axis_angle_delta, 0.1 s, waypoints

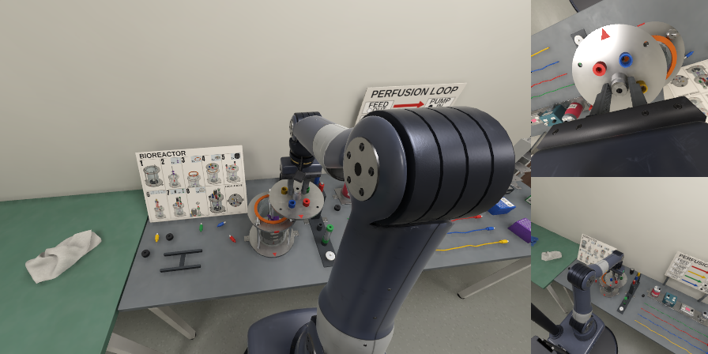R 455 -7 279, -1 0 -100, 3 100 0, 33. Base. Head -7 44. Camera 23 144 763, 72 -8 -69, -11 -99 0

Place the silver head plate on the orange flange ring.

position: 1.2 6.1 0.1; rotation: 0.01 -0.03 1.00 1.4; gripper: 0.1
base: 0.0 0.1 0.1
head: 0.6 0.1
